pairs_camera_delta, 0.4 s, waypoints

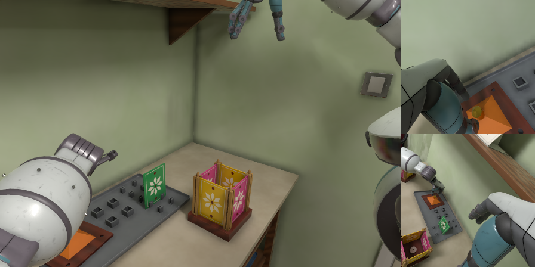R 174 -303 822, -4 93 37, -100 -2 -6, 119, tips 21 -14 152, 30 130 154, 6 130 155. L -372 227 746, -4 93 37, 89 21 -42, 26, tips 21 -26 153, 22 -90 155, 9 -54 92. Base. Camera 1411, 4 -93 -37

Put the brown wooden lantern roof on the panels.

R: position x=+0 y=+0 z=+0 thumb thumb_x=+0 thumb_y=+0 thumb_z=+0 index index_x=+0 index_y=+0 index_z=+0 | L: position x=-1 y=+8 z=+5 rotation rx=-0.1 ry=-0.3 rz=+0.2 grip=-3 thumb thumb_x=+0 thumb_y=-3 thumb_z=+0 index index_x=+0 index_y=+4 index_z=+0 middle middle_x=+0 middle_y=+0 middle_z=+0 | base forward=+0 left=+0 turn_left=+0.0
